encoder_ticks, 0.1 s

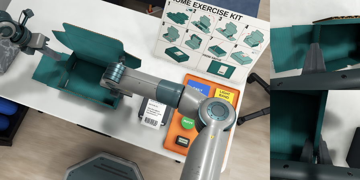R joints 77 9 -99 93 -104 80 -93, 541 54 757, 0 0 -100, 0 -100 0, 9. L joints 70 65 -78 103 96 -68 40, 584 342 850, 9 -38 -92, 10 -92 39, 0. Torso joints 673. Base. Camera 317 -93 1767, 25 9 -96, 33 -94 0
2923,2151,918,3110,865,2953,989,9,2840,2790,1163,3216,3136,1275,2504,0,673,0,0,2048

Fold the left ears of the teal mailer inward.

2923,2151,917,3109,865,2953,988,0,2820,2819,1176,3094,3239,1215,2382,0,673,0,0,2048
